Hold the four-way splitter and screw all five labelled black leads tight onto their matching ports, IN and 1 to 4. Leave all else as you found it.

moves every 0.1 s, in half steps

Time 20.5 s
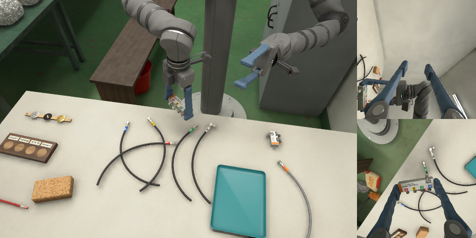C552 R495660390496600496564499423096e457597466 L539615377441474424516403520049e645642476

R500456491500408509500
R501458489502408510500
R501458489502408510500
R503460490503408511500
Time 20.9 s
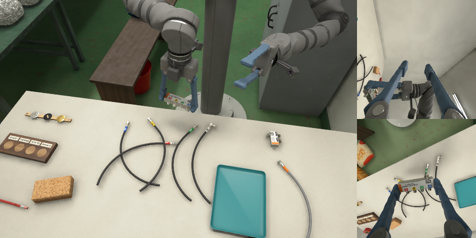C552 R495653388494600494592504461096e458595465 L539615377441474424516403520049e645642476

R503462490503410511500
R503462490503410511500
R501462489503410513500
R499462488504408513500
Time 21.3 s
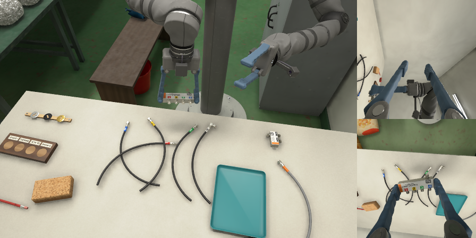C552 R495648387491599492599509508096e460594464 L539615377441474424516403520049e645642476

R501462489504408513500
R501462489506408514500
R501462489506410514500 L496500503500502500500
R500460491506410514500 L478498511500506500500
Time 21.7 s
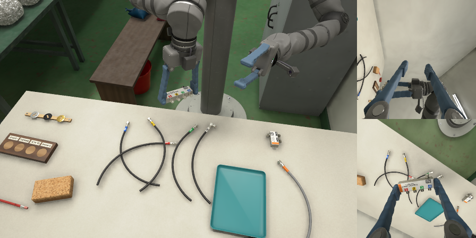C552 R495642385488599490583515553096e462592464 L539615377440474424516403520049e645642476

R501462489508410515500 L453498525500510500500
R501460489508408515500 L419498544500516500500
R501460489508408515500 L393500559500520500500
R501460489510410516500 L377500567500524500500e448506475
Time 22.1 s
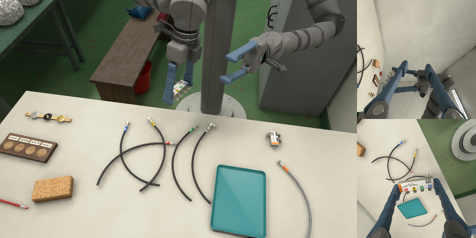C552 R496636384486598488548517586096e464590463 L527615384435474429518403519049e641643474

R501458489510410516500 L371500571500526500500e444504473
R501458489510410516500 L389500562500522500500
R502456488510410516500 L411502551500518500500
R502452488511410517500 L442500533
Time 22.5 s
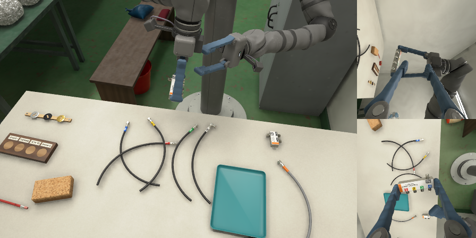C552 R496630382484598486502514599096e467588462 L511615393427474437520403517049e633644471

R502450488510410519500
R503446486512410520500
R505440487512412520500
R514426489511422517500
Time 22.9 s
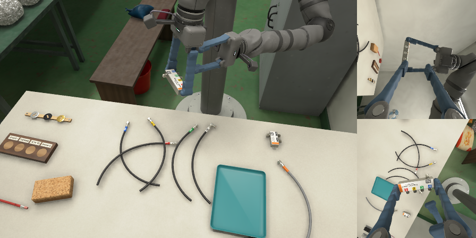C552 R496621380482597484456506589096e471584461 L508615394426474438520403517049e631644470

R525418495509438514500
R539436511504458509500
R548466525
R540492527
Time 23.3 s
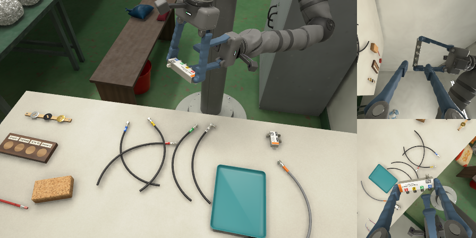C552 R502612381480596482437501577096e475578461 L508615394426474438520403517049e631644470

hold
hold
R503502504502500501500
R502500501
